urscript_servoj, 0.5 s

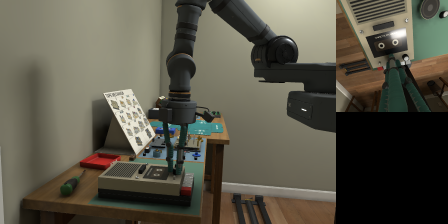R joints 14 -34 43 130 0 8 -13, 482 65 81, 1 1 -100, 49 -87 0, 18. Torso joints 840. Base. Camera 399 845 350, 14 -98 -13, -99 -15 3
servoj([0.2409, -0.5997, 0.7517, 2.2626, 0.0029, 0.1369, -0.2259])
rq_move(219)
set_torso([0.840])
set_base([0.000, 0.000, 0.0000])

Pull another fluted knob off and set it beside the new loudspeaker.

servoj([0.2373, -0.5932, 0.7065, 2.2693, -0.0177, 0.1827, -0.2307])
rq_move(237)
